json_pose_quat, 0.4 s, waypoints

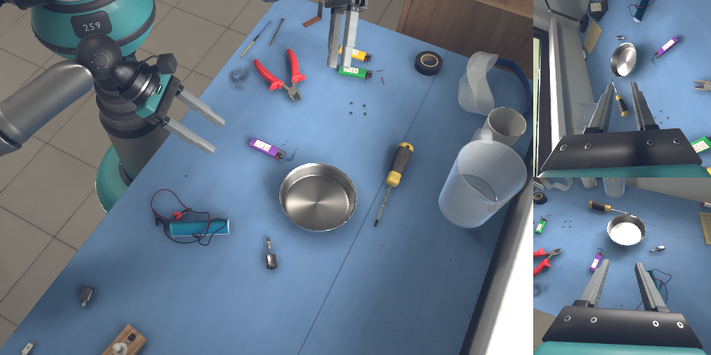R 320 161 165, 35 64 -69, 86 -52 -4, 48. L 248 425 198, 71 -32 -63, -70 -31 -64, 30. Camera 844 114 885, -49 14 -86, 28 96 -1
{"right": {"position": [0.320, 0.161, 0.165], "rotation": [0.211, -0.803, -0.445, -0.335], "gripper": 0.048}, "left": {"position": [0.248, 0.425, 0.198], "rotation": [0.115, -0.695, 0.576, -0.416], "gripper": 0.030}}

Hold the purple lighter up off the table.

{"right": {"position": [0.259, 0.244, 0.091], "rotation": [0.150, -0.851, -0.347, -0.364]}, "left": {"position": [0.221, 0.407, 0.159], "rotation": [0.225, -0.596, 0.665, -0.389]}}
